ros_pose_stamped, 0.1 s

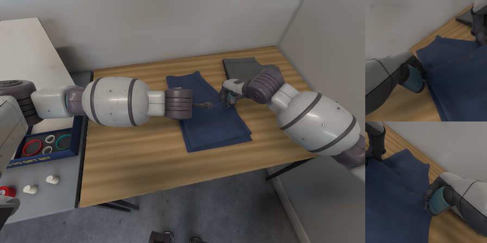R 677 -103 46, 0 1 -100, 90 44 1, 3, tips 23 50 151, 29 73 154, 6 73 154. L 597 102 47, 4 2 -100, -93 -37 -5, 0, tips 22 -54 151, 28 -75 154, 6 -69 153. Base. Head 10 58. Camera 184 12 646, 52 9 -85, 17 -98 0
right_pose: {position: {x: 0.6769, y: -0.1033, z: 0.0463}, orientation: {x: -0.531, y: -0.847, z: -0.005, w: 0.001}}
right_gripper: {position: 0.0025}
right_thumb: {thumb_x: 0.0231, thumb_y: 0.0501, thumb_z: 0.1509}
right_index: {index_x: 0.0288, index_y: 0.0732, index_z: 0.1540}
right_middle: {middle_x: 0.0059, middle_y: 0.0729, middle_z: 0.1536}
left_pose: {position: {x: 0.5973, y: 0.1025, z: 0.0474}, orientation: {x: -0.826, y: 0.563, z: -0.013, w: 0.019}}
left_gripper: {position: 0.0000}
left_thumb: {thumb_x: 0.0217, thumb_y: -0.0540, thumb_z: 0.1507}
left_index: {index_x: 0.0279, index_y: -0.0745, index_z: 0.1543}
left_middle: {middle_x: 0.0060, middle_y: -0.0685, middle_z: 0.1528}
base: {forward: 0.0000, left: 0.0000, turn_left: 0.000}
head: {pan: 0.175, tilt: 1.020}

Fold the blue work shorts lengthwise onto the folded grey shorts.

right_pose: {position: {x: 0.6778, y: -0.1033, z: 0.0611}, orientation: {x: -0.530, y: -0.848, z: -0.005, w: 0.002}}
right_gripper: {position: 0.0000}
right_thumb: {thumb_x: 0.0254, thumb_y: 0.0771, thumb_z: 0.1387}
right_index: {index_x: 0.0289, index_y: 0.0509, index_z: 0.1447}
right_middle: {middle_x: 0.0065, middle_y: 0.0624, middle_z: 0.1487}
left_pose: {position: {x: 0.5978, y: 0.1026, z: 0.0609}, orientation: {x: -0.826, y: 0.563, z: -0.012, w: 0.019}}
left_thumb: {thumb_x: 0.0260, thumb_y: -0.0809, thumb_z: 0.1376}
left_index: {index_x: 0.0288, index_y: -0.0510, index_z: 0.1447}
left_middle: {middle_x: 0.0063, middle_y: -0.0609, middle_z: 0.1493}
base: {forward: 0.0000, left: 0.0001, turn_left: 0.000}
head: {pan: 0.174, tilt: 1.020}
